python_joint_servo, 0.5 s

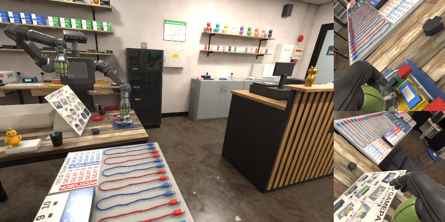R joints 142 24 -114 116 95 -69 88, 424 -44 1107, 0 0 -100, 100 0 0, 96, tips 15 -12 123, 21 106 124, 4 106 125, -13 107 122, -28 104 102. L joints 39 37 -27 80 44 -67 3, 598 308 805, -1 0 -100, -98 20 1, 1, tips 18 -35 124, 16 -59 125, 7 -44 67, -10 -40 60, -21 -40 54. Torso joints 380. Base. Camera 1747 137 1244, -86 40 -32, 41 91 4
right.servo_j([2.481, 0.421, -1.987, 2.018, 1.665, -1.196, 1.527])
right.gripper.move(0.096)
right.move_thumb(0.015, -0.012, 0.123)
right.move_index(0.021, 0.106, 0.124)
right.move_middle(0.004, 0.106, 0.125)
right.move_ring(-0.013, 0.107, 0.122)
right.move_little(-0.028, 0.104, 0.102)
left.servo_j([0.674, 0.641, -0.463, 1.395, 0.760, -1.169, 0.055])
left.gripper.move(0.001)
left.move_thumb(0.018, -0.035, 0.124)
left.move_index(0.016, -0.059, 0.125)
left.move_middle(0.007, -0.044, 0.067)
left.move_ring(-0.010, -0.040, 0.060)
left.move_little(-0.021, -0.040, 0.054)
torso.move(0.380)
base.move(0.000, 0.000, 0.000)

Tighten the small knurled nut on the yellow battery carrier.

right.servo_j([2.480, 0.421, -1.987, 2.017, 1.665, -1.196, 1.527])
left.servo_j([0.681, 0.643, -0.464, 1.379, 0.792, -1.163, 0.007])
left.gripper.move(0.008)
left.move_thumb(0.017, -0.031, 0.124)
left.move_index(0.016, -0.064, 0.125)
left.move_middle(0.007, -0.044, 0.069)
left.move_ring(-0.010, -0.040, 0.061)
left.move_little(-0.021, -0.040, 0.056)
